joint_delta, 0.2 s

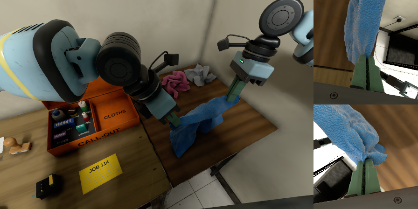R joints 121 55 -84 102 110 -96 -28, 468 -260 1001, -18 21 -96, 96 -19 -22, 2. L joints 123 20 -89 110 100 -60 23, 400 -76 1000, -6 -52 -85, -91 -32 26, 2. Torso joints 404. Base. Head -6 49. Camera 192 -8 1306, 66 -7 -75, -10 -100 0

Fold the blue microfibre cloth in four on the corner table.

R501536507545525486516501 L503488505530502511548501 T501 B500500500
